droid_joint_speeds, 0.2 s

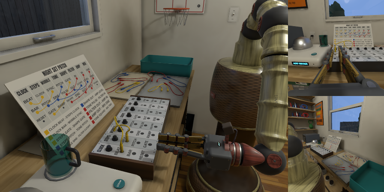R joints -65 66 23 56 -97 86 -36, 593 559 950, 96 -30 1, -30 -95 3, 18. Torso joints 287. Base. Camera 687 1012 1318, -7 -90 -42, -100 8 0

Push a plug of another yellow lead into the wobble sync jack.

[-0.03, -0.74, 0.14, 0.57, 0.10, -0.01, 0.02, 0.82, 0.000, 0.000, 0.000, 0.00]
